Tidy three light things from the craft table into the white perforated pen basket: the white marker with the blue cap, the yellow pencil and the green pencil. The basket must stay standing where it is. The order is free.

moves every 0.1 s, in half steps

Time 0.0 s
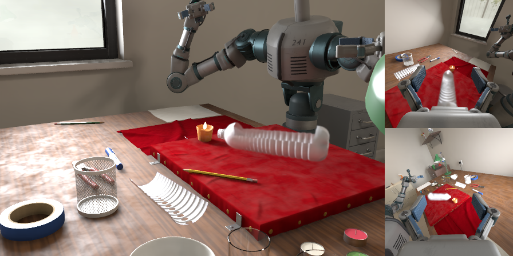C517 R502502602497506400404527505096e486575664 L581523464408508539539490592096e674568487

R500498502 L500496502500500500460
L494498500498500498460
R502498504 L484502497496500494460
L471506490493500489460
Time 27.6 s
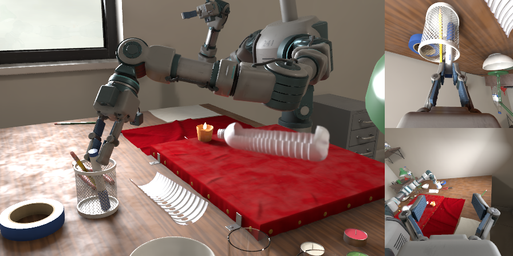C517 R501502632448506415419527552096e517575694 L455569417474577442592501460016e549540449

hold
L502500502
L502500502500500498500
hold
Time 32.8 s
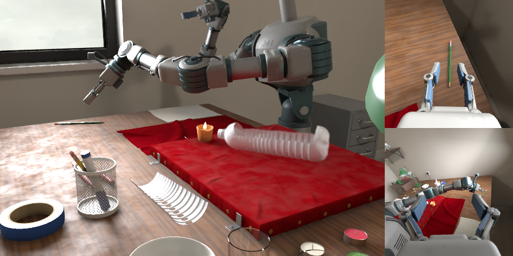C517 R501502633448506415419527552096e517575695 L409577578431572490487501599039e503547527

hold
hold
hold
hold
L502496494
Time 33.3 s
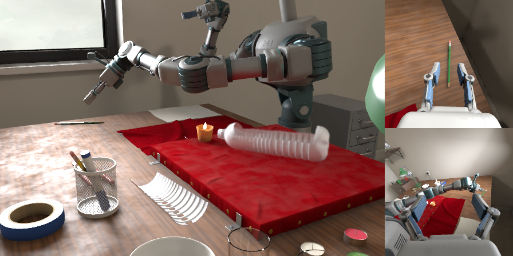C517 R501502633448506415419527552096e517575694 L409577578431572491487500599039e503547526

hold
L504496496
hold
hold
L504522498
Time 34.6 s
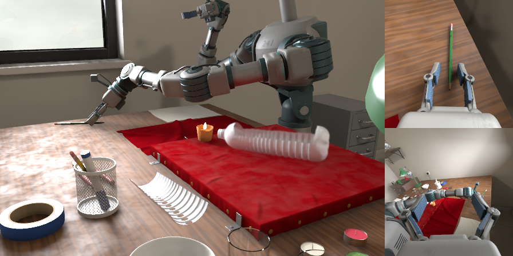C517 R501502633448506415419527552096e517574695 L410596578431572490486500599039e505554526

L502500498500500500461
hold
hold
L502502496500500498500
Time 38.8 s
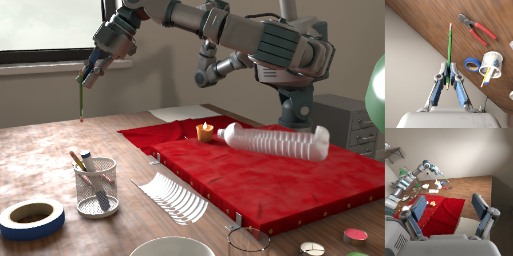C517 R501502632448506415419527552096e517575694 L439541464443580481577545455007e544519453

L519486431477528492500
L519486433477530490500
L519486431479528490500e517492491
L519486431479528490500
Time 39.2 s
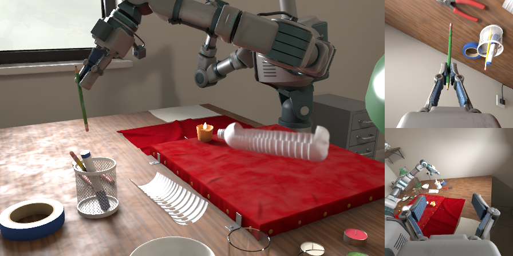C517 R501502632448506415419527552096e517575694 L443539449444581480568530433007e549519450

L519488433477530490500
L519492433477530490500
L519492433479528492500
L519492435479528492500
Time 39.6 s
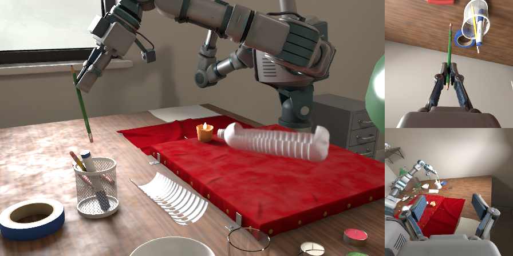C517 R501502632448506415419527552096e517575694 L446538433446581479552513416007e552519449

L518492441481526491500
L516494451484522493500
L510494467488514495500
L508494479490508497500
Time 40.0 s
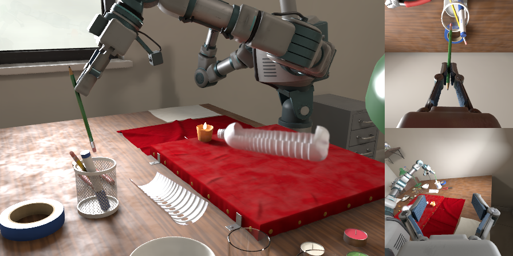C517 R501502632448506415419527552096e517575694 L449537424447582478539501408007e553519448

L505494492494504498500
hold
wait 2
L502496502
L502496504
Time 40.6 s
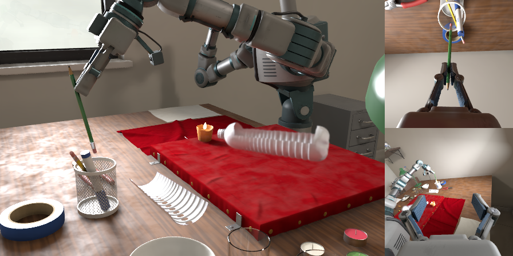C517 R501502632448506415419527552096e517575694 L449537423448582477538499408007e553518449

L502496506
hold
hold
hold
L504514506502502502500
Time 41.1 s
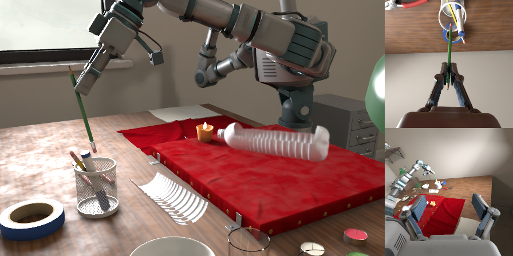C517 R501502632448506415419527552096e517575694 L449537423448582477538499408007e553518449

L507532509
L511556509
L515574509
L517580509
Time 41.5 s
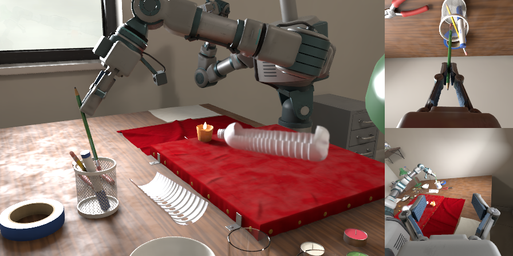C517 R501502632448506415419527552096e517575694 L451550425447582478538500407007e558524445

L518576507
L514562505
L512546505e506510496
L508526505
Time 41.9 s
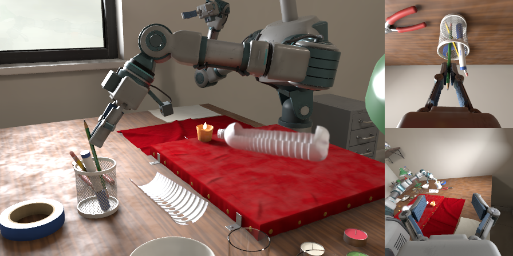C517 R501502632448506415419527552096e517575694 L453565426447582479538500407007e563529443

L506510502500500500523
L504502502
hold
hold
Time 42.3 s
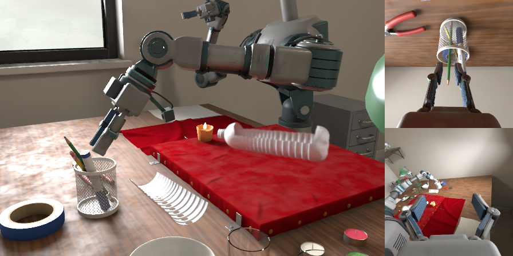C517 R501502632448506415419527552096e518575694 L454567426447582479538500407030e563529443

hold
hold
hold
L508486505
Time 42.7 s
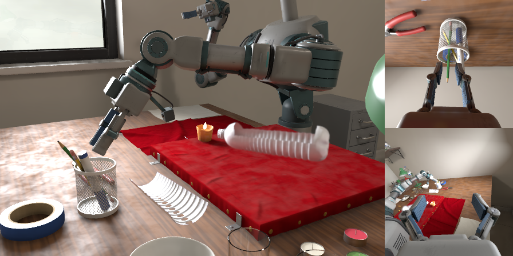C517 R501502632448506415419527552096e518575694 L454566426447582479538500407030e563529443

L517474509
L533458514
L547446518500500500540
L556430524500502500540
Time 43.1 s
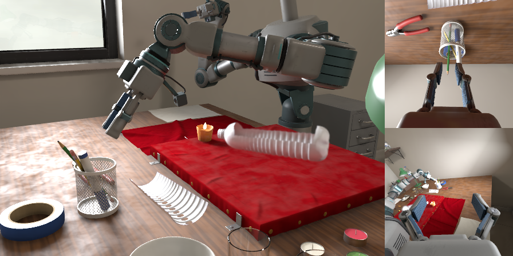C517 R501502632448506415419527552096e517575694 L462557429446582479537500407032e569528442

L564422527500502500540
L564424527500500498540
L558430524502500498540
L543448519502500498523
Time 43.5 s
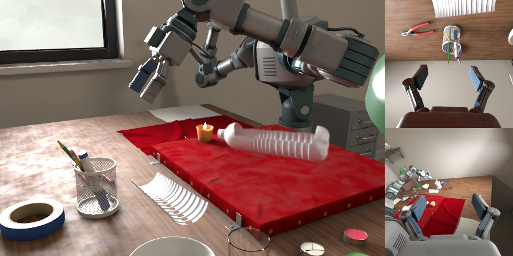C517 R501502632448506415419527552096e517575694 L475542434446582479537501407095e578526440

L527466512
L514482507
hold
hold
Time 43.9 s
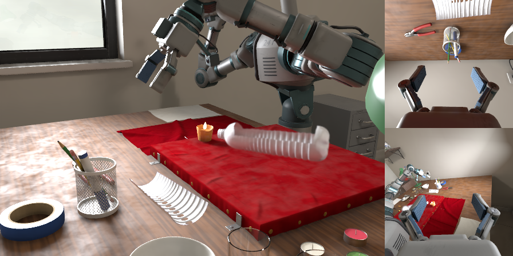C517 R501502632448506415419527552096e518575694 L477539435447582479537501407096e580526440

hold
hold
hold
hold
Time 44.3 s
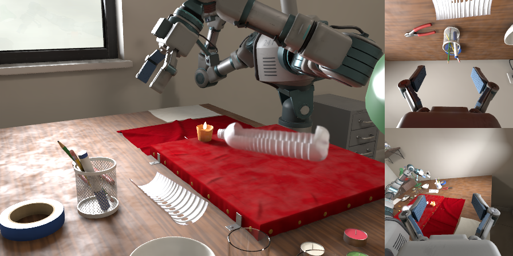C517 R501502632448506415419527552096e517575694 L477539435447582479537501407096e580526440

hold
hold
hold
hold
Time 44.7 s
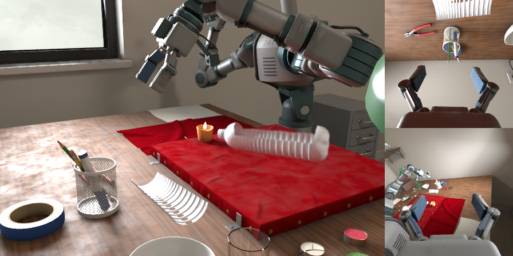C517 R501502632448506415419527552096e517575694 L477539435447582479537501407096e580526440

done
